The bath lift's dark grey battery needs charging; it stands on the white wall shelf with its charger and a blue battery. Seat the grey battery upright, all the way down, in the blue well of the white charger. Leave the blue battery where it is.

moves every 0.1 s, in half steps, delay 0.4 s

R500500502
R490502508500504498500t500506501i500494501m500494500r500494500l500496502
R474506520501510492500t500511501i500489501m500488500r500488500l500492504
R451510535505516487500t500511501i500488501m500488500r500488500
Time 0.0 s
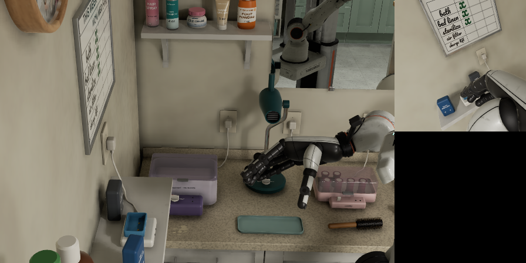C529 R548712558443554438425495566136t521485675i530648677m506649678r482650673l460647646e695744588

R432514548505522485500t500512500i500489500m500488500r500488500
R419518554505528483500t500512500i500489500m500488500r500488500l501497502
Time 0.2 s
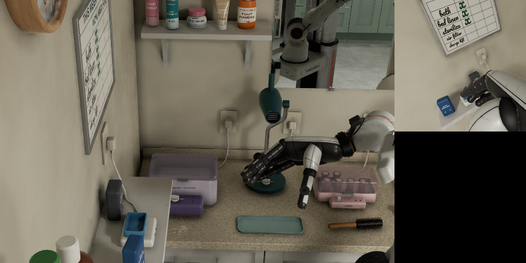C529 R548713558442554439426495567136t521486676i530647677m506648678r482648673l460646646e694743588

R414518555505528483500t500505501i500499500m500499500r500495500l501494503
R410516554507528485500t500516501i500492501m500495500r500495500l501491504
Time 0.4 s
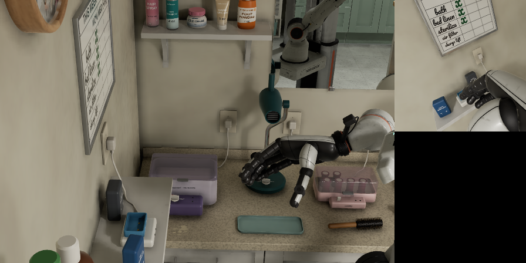C529 R543714562442558443429498571122t521495677i530637678m506638678r482639673l460640649e690740587

R410516554507528487500t500502500i500497500r500498500l500503499
R411518550504526489500t500508500i500495500m500496500l500502499
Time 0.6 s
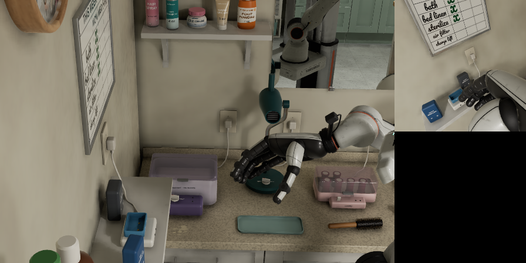C529 R534716568440563450437501577108t521502677i530630678m506631678r482632673l460639650e683734586

R409518550504526489500t501518499i500491500m500493500l500498501
R407518552506526489500t500498500i500502500m500499500l500494502
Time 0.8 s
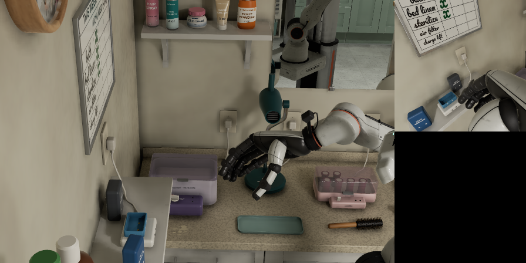C529 R524718575440568458445504583103t521506678i530630679m506631678r482629673l461634652e674728584

R407518550506524491500t500491499i500503499
R410518548505524493500
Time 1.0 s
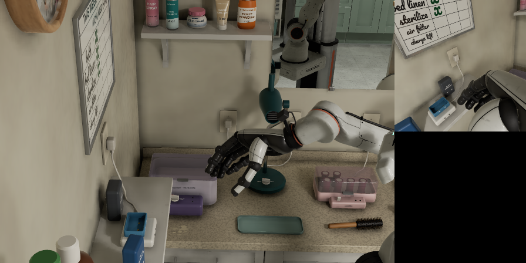C529 R515720580440572464453505588095t521510677i530625679m506627678r482627673l461635652e664723583

R410518548505524495500t500494499l500499501
R408518548505524495500l500498501
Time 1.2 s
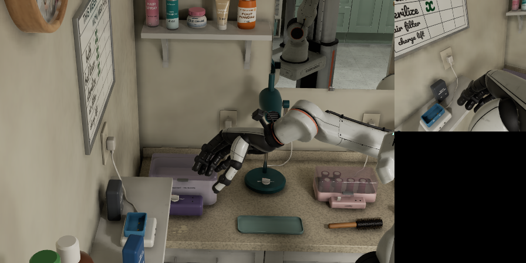C529 R504722586441575471462505592080t522521677i530621679m506624678r482627673l461631654e652719582

R408518548505524495500l500499501
R410518546505524495500l500501500
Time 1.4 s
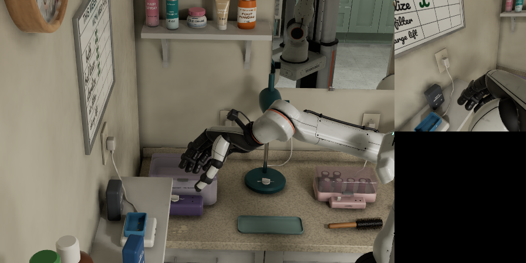C529 R494725592442578478471505595097t522508677i530626678m506626678r482627673l461629654e640717581

R412518545505522495500
R417520541505520497500
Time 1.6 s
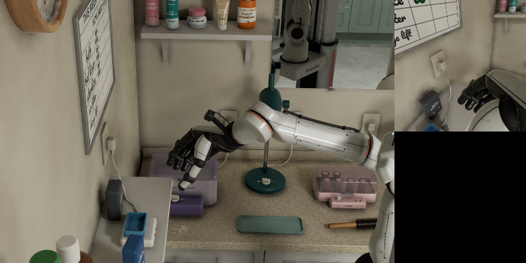C529 R484727597442580484479504598098t521507676i530626678m506626678r482627673l461629654e627717580

R424522539504518499500
R433526530504514499500
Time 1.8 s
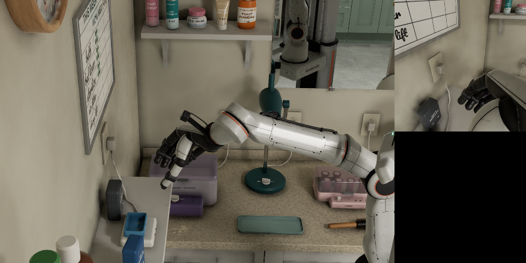C529 R473729603444582491489503599098t521507676i530626678m506626678r482627673l461628655e613719580

R454528516502508500500
R475524505
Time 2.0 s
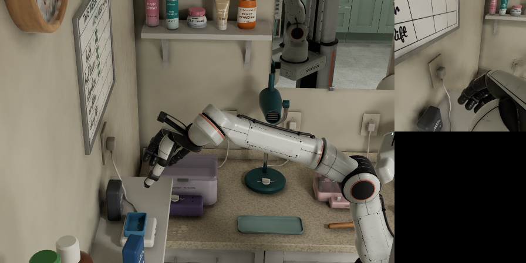C529 R464732608445584496497502600098t521507676i530626678m506626678r482627673l461629654e599723580

R493510503
R502502500
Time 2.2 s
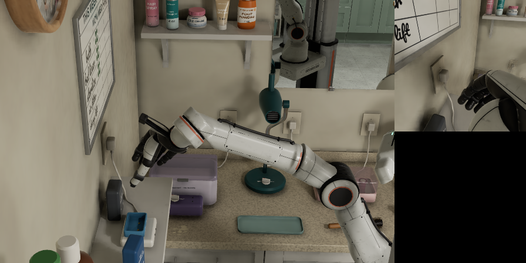C529 R456735612446584501502501600098t521507676i530626678m506626678r482627673l461629654e587729580

hold
hold
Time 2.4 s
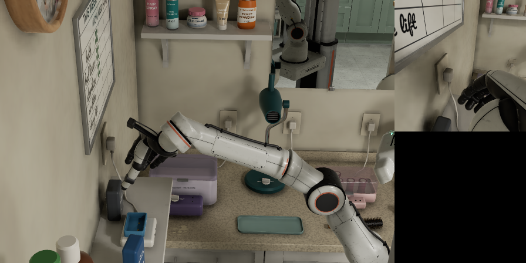C529 R452738612446584502504501600098t521507676i530626678m506626678r482627673l461629654e584731580

hold
hold
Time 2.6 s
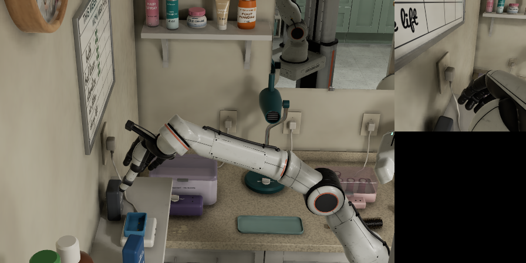C529 R452739613446584502504500600098t521507676i530626678m506626678r482627673l461629654e584731580

R506496499
R508494500
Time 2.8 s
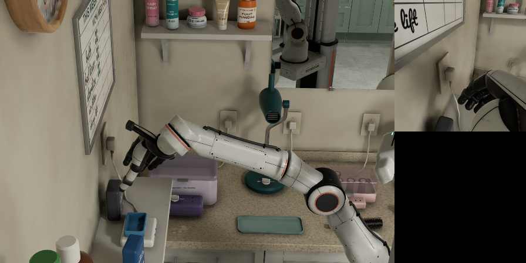C529 R452739612446584502504500600098t521507676i530626678m506626678r482627673l461629654e584731580

hold
hold
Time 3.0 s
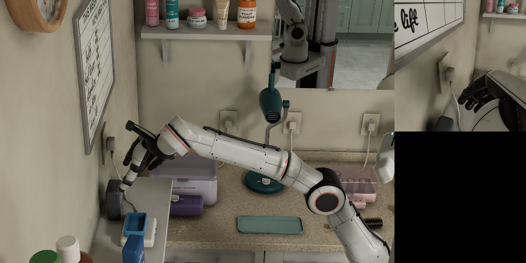C529 R452739612446584502504500600098t521507676i530626678m506626678r482627673l461629654e584731580

hold
R496514499t500504500i500496500m500497500r500497500l500495501
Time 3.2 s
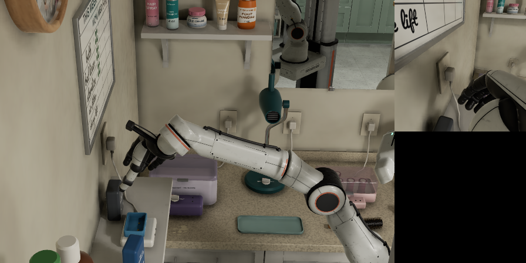C529 R453738612446584502504500600098t521507676i530626678m506626678r482627673l461629654e585730580

R486530497t500506500i500494500m500495500r500491500l500493501
R478542498500498500500t500506500i500494500m500495500r500495500l500493501
